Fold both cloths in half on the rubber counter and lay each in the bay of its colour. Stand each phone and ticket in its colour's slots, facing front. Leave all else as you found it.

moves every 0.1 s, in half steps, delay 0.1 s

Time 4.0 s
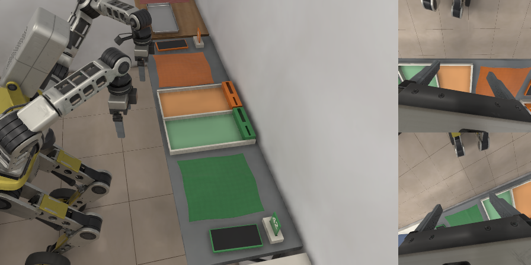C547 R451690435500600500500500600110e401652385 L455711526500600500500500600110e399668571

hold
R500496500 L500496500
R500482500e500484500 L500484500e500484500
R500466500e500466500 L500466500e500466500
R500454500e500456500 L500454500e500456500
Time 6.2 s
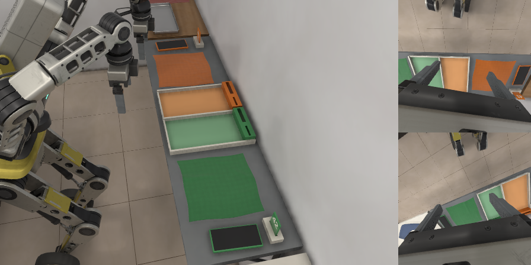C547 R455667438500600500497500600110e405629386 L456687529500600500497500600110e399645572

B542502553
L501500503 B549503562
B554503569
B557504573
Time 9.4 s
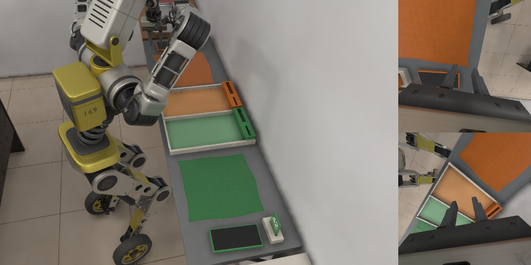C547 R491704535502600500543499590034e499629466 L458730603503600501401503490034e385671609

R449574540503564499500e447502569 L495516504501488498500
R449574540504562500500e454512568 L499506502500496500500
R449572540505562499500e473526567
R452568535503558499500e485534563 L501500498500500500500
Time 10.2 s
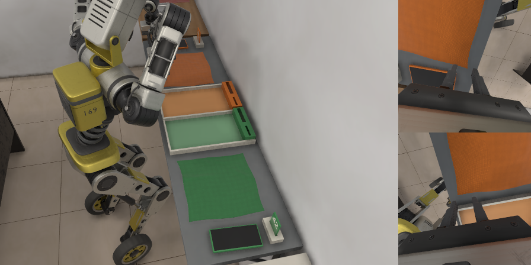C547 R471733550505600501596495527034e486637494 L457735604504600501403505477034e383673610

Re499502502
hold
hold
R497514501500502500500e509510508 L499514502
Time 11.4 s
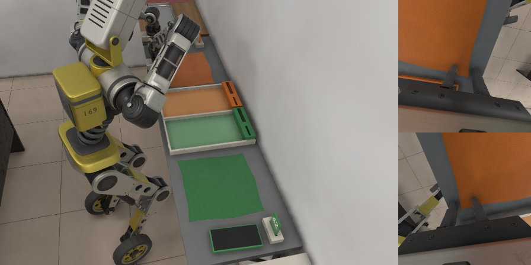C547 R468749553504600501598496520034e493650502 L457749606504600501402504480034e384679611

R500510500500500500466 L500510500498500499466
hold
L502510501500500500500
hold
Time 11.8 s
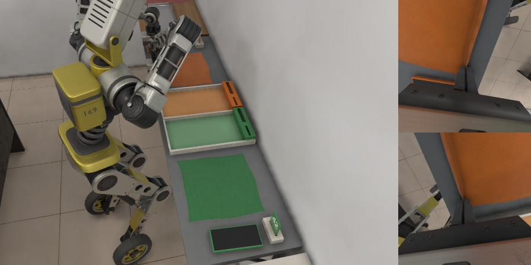C547 R469749553505600502598495520002e494651502 L457749606505600501402505480002e384679611

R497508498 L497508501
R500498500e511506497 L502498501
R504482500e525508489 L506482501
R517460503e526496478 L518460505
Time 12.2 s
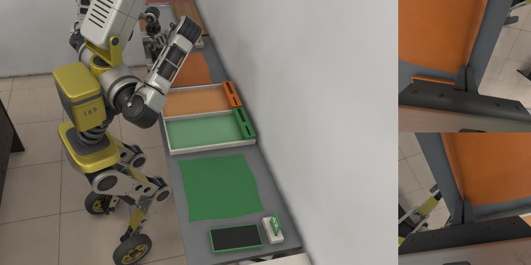C547 R469749553505600502598495520002e495651502 L457749606505600501402505480002e385679611

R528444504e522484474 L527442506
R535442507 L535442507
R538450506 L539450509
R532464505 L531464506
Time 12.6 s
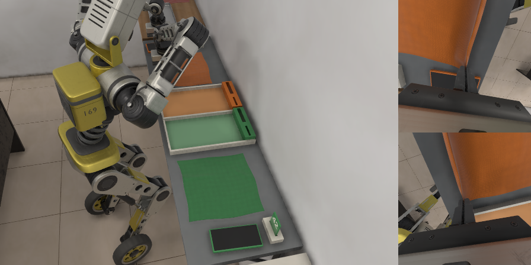C547 R475737554504600501598496520002e500649497 L464737607504600501402505480002e389675611

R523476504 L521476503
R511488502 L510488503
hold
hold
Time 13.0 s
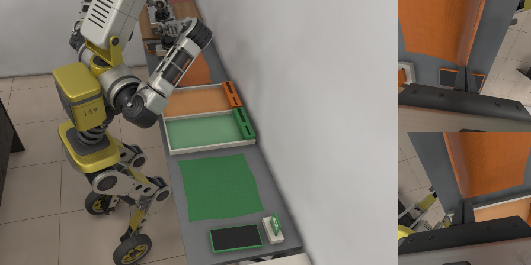C547 R479733555504600501598496520002e502648494 L468733608504600501402504480002e393672611

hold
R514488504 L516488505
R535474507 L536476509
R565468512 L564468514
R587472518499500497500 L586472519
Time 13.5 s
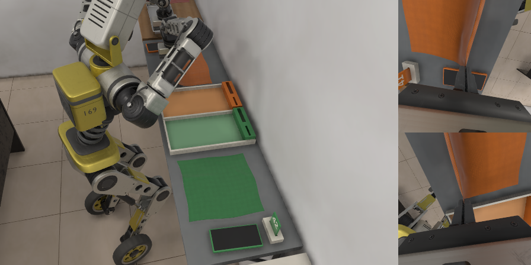C547 R482730556504600501598496520002e504648492 L471730609505600501402505480002e397670610

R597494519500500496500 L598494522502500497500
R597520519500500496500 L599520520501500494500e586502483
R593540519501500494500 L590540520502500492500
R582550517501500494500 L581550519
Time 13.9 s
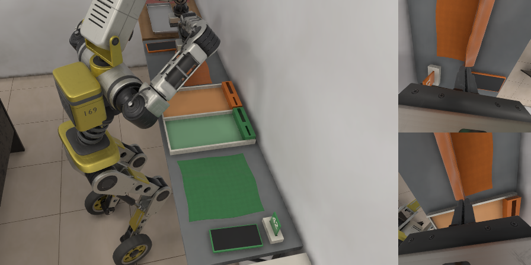C547 R502729560506600501598494520002e510653491 L491729613506600501402506480002e416669608

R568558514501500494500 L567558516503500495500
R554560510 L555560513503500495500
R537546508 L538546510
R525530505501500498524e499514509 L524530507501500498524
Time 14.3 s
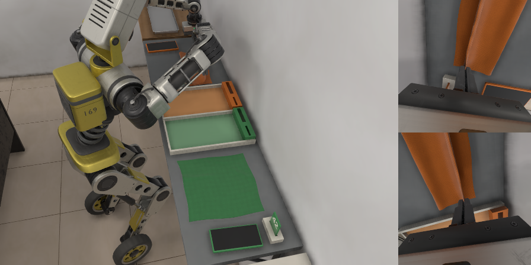C547 R517740563509600502598491520002e514662493 L506740616509600502402509480002e431676604

R511516502e496504507 L510514503501500498500
Re498500503
R499500502
R502500501 L502500501
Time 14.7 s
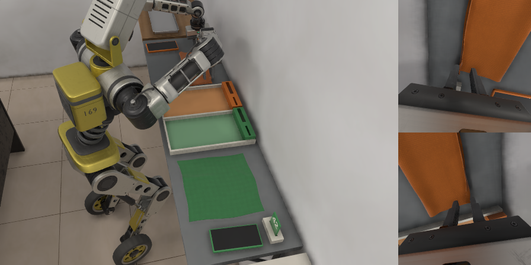C547 R521744563510599502597490520026e514664495 L510744617510599502403510480026e434678603

R514506504 L516506505
R529510505 L531510506
R540498507 L540500507
R535480507499500502500 L535480507499500502500
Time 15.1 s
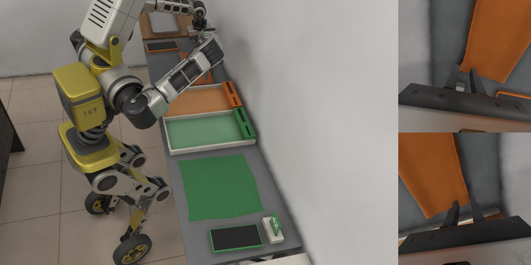C547 R523745564510599502597490520026e514666495 L512745617510599502403510480026e438680601

R501458503 L501456498500500504500
R460446493500500504500 L461446491500500504500
R426448485499500506500 L426448488500500504500
R409464482499500506496 L406464483499500506496
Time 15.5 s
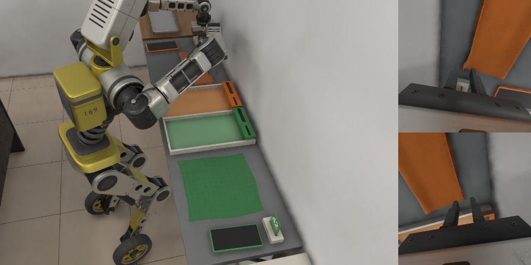C547 R524738564508600502598492520026e514664494 L513738617508600502402508480026e439677599

R403484481 L401486480e403468536
R405500480499500502500 L405500480
R426508485 L427508483
R455510490 L453510489
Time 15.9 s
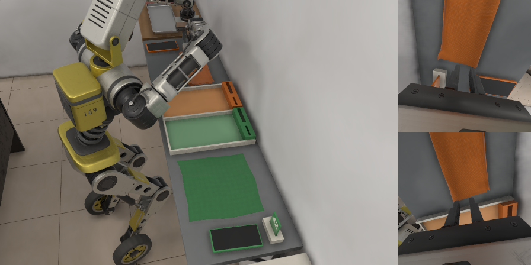C547 R504733560505600501598495520022e511655492 L493733613505600502402506480022e419670607

R480508495500500500500 L478508494
hold
hold
hold
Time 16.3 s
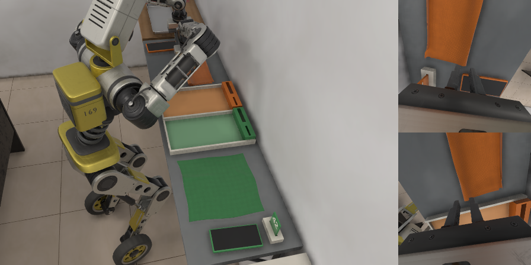C547 R498735559506600501598494520022e509654492 L487734612505600501402505480022e412671609

R502514501 L501516498
R503530499 L503532495
R504548500 L505548491
R504558500e502522517 L506556490500498500500
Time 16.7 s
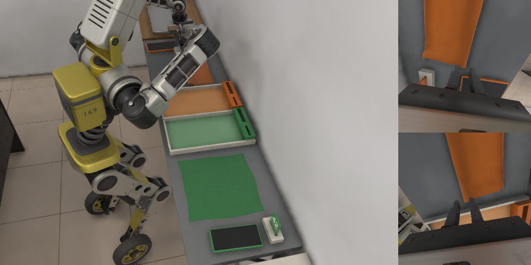C547 R498738559505600501598494520022e510655493 L487738611505600501402505480022e413672609

R504552500 L504552493
R502538501 L501540498
R500524500 L500526500
R502514501500500500490 L502514501501500498490
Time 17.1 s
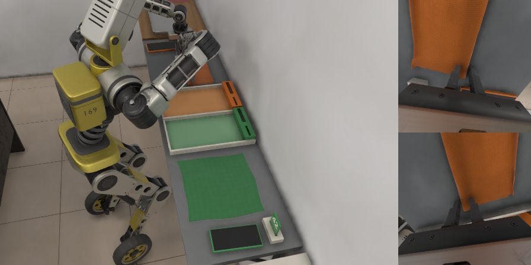C547 R499748559505600501598495520022e510660496 L488749610505600501402505479022e415676610

R506508501 L506508501
R511508502499500502482 L511508502499500502483
R511508502 L510508503
L505516507
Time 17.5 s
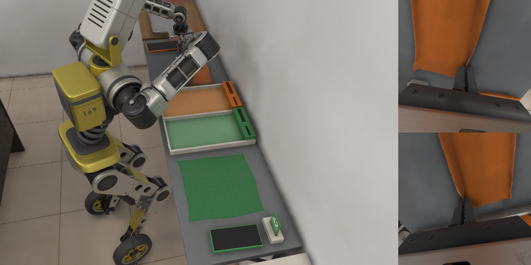C547 R500749559506600502598494520004e510661496 L489749610506600502402506479004e416676609

R509510501 L502510508500500500500
hold
R512510500 L503510506
R513508501 L503508506
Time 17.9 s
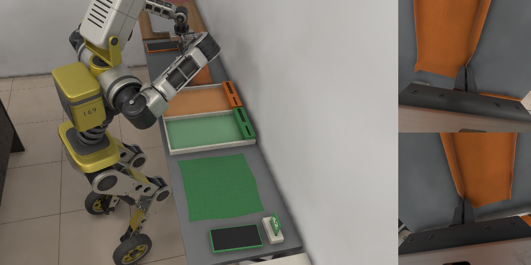C547 R500749559504600501598495520002e511662496 L490749610506600501402506480002e417677609

R513498501 L505496507
R513482501 L509482508
R515460502 L512460507
R513446501 L511446504
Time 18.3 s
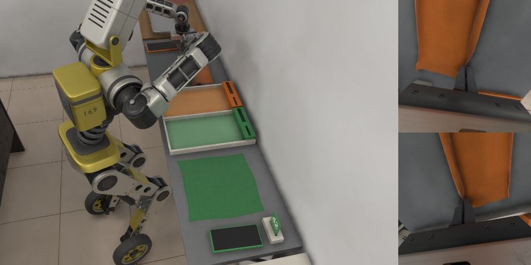C547 R502748560505600501598495520002e511661495 L491748610505600501402505479002e418676609

R511452502 L510452503
R506470501 L508468502
R504486500 L503486502
hold
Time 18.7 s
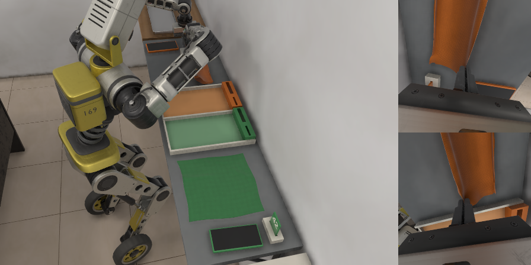C547 R504739560505600501598495520002e511657493 L493739611505600501402505479002e419673608

hold
R498500499
R500498500500498500500 L500496500
R511482502500494500500 L500482500499494502500
R522462501499486502500 L499462497500486504500e505476491
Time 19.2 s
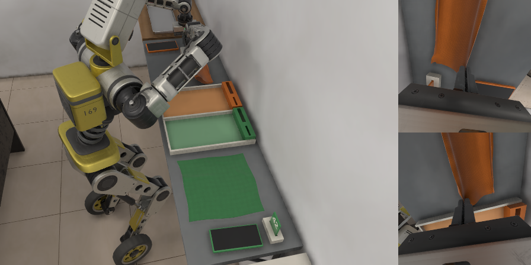C547 R504737560505600501598495521002e511657493 L493737611505600501402505479002e419672608

R533436503497478505500 L496436491499478506500e505464487
R542422503498470508500 L492420486499470506500
R537428500499466506500 L479428476499466506500
R527442497499462502500 L469442466498464503500
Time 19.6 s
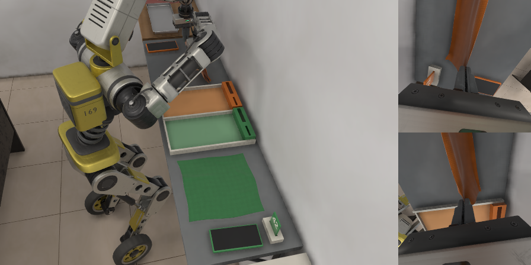C547 R511725561501600501593498536002e513656490 L492725609502600501407502464002e419666606

R518452497498462499500 L461452459499462502500
R514458496498462499500 L458458457500460500500
R513466494500462500500 L458466453500460500500
R511472493500462500500 L461474448499462502500e466476494
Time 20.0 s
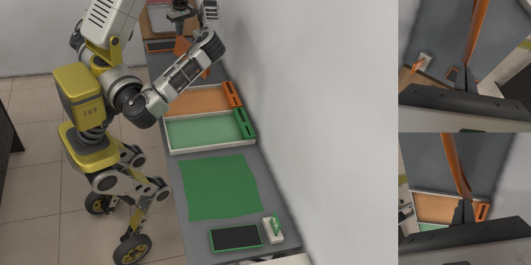C547 R515714560500600500580500560002e514655488 L484714601500600501421501439002e412660605

R510484494500460500500 L464484442499462502500e474476492
R510492494500460500500 L469492438499462502500
R510496494500462500500e503500495 L471496437498460499500
R508498493500462500500 L472496436498460499500
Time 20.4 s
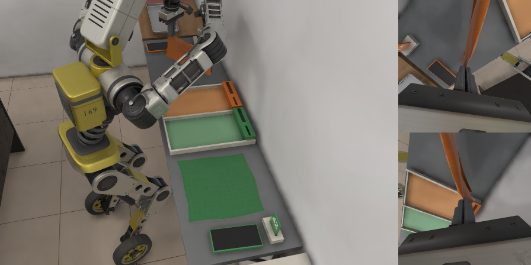C547 R518709559500600500558500581002e515655486 L477710589500600501441500419002e406655604

R508498493500462500500 L477498436500462500500
R511502497498462499500 L484502435500462500500
R512504503498462499500 L493506436499460502500e513472482
R511506504500462500500 L497506436499460502500
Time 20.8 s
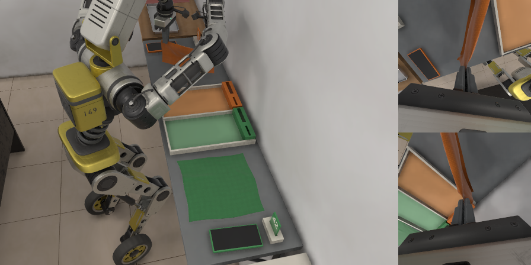C547 R520709558500600500533500594002e516656485 L472709575500600501467501406002e405652602

R512508503500462500500 L500506436498462499500
R512510503500460500500 L503508435498462499500
R512514500500460500500 L507514432500462500500
R511518493500462500500 L510518427500462500500
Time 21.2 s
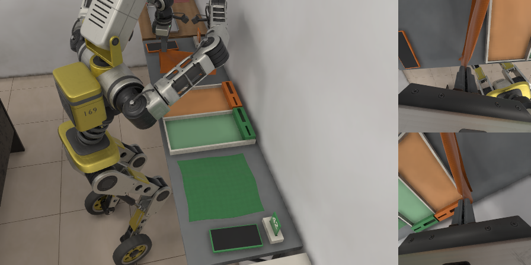C547 R522710558500600500508500600002e517659486 L471711562500600500492500400002e410645597

R511524481500468500500 L513524422498466499500e548470456
R510532471500476500500 L514530423498474499500
R513538454500486500500 L514538427500484500500
R514540439500494500500e532502440 L515540430
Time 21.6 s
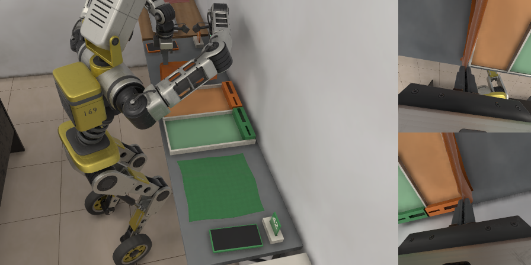C547 R524715556500600500482500598002e521661483 L474715546500600500518500402002e421639587

R518542429e530500432 L518542429
R519544428 L519546428
R517552431 L518554429
R515558435 L515558435
